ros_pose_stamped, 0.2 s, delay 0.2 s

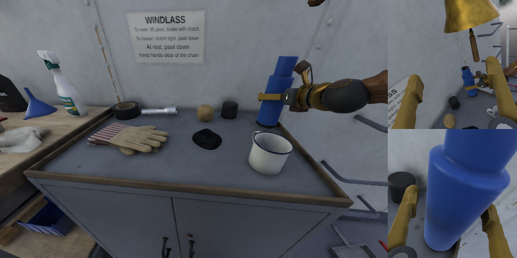R 680 -246 124, 93 20 -31, 21 -98 0, 100. L 457 41 493, 66 -75 -7, -76 -65 -5, 100. Camera 180 9 279, 84 9 -54, 10 -99 0
right_pose: {position: {x: 0.6802, y: -0.2462, z: 0.1236}, orientation: {x: -0.804, y: -0.088, z: -0.585, w: 0.062}}
right_gripper: {position: 0.1000}
left_pose: {position: {x: 0.4568, y: 0.0406, z: 0.4928}, orientation: {x: 0.659, y: -0.321, z: 0.626, w: 0.266}}
left_gripper: {position: 0.1000}

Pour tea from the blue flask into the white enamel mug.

right_pose: {position: {x: 0.6813, y: -0.2463, z: 0.1232}, orientation: {x: -0.804, y: -0.087, z: -0.585, w: 0.062}}
right_gripper: {position: 0.0600}
left_pose: {position: {x: 0.4567, y: 0.0406, z: 0.4927}, orientation: {x: 0.658, y: -0.321, z: 0.627, w: 0.266}}
